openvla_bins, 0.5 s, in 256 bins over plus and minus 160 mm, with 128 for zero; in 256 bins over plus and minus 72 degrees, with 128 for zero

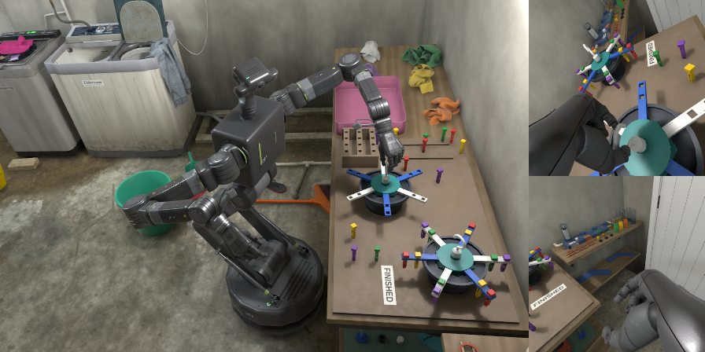R -8 228 1384, 71 38 60, 31 60 -74, 23, tips 14 20 124, 15 74 125, 7 43 74, -10 41 66, -21 40 60. L 471 -37 1688, 12 73 67, -34 -60 72, 14, tips 16 -27 124, 15 -67 126, 7 -44 74, -9 -41 66, -22 -39 59. Base. Camera 1352, -12 -74 -66

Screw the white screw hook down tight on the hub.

129 128 128 128 128 128 63 128 128 128 128 128 128 128 128 128 128 128 128 128 128 128 129 128 128 136 180 175 29 127 127 129 128 129 128 128 128 128 128 128 128 128 128 128 128 128 128
